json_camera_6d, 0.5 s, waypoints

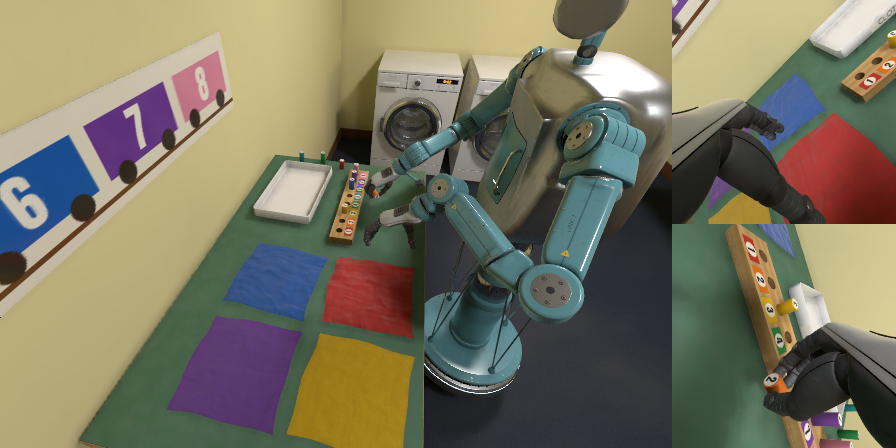R 156 -116 1290, -11 50 86, -97 13 -20, 18, tips 15 32 125, 21 65 125, 4 64 126. L 147 48 893, -1 75 66, 98 14 -15, 96, tips 15 12 123, 21 -106 124, 4 -106 125. Base. Camera 818, 1 -75 -66
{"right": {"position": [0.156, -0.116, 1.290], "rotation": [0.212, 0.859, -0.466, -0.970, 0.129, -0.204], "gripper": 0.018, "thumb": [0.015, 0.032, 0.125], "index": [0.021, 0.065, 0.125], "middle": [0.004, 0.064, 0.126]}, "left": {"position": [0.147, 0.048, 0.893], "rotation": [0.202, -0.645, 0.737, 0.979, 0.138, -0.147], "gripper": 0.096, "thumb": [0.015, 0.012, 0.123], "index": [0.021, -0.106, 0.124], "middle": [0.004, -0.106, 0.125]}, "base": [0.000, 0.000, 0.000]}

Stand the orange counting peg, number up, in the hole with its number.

{"right": {"position": [0.142, -0.123, 1.260], "rotation": [0.125, 0.708, -0.695, -0.985, 0.006, -0.171], "gripper": 0.003, "thumb": [0.015, 0.037, 0.124], "index": [0.021, 0.061, 0.124], "middle": [0.004, 0.062, 0.125]}, "left": {"position": [0.147, 0.049, 0.893], "rotation": [0.202, -0.645, 0.737, 0.979, 0.138, -0.147], "gripper": 0.096, "thumb": [0.015, 0.012, 0.123], "index": [0.021, -0.106, 0.124], "middle": [0.004, -0.106, 0.125]}, "base": [0.000, 0.000, 0.000]}
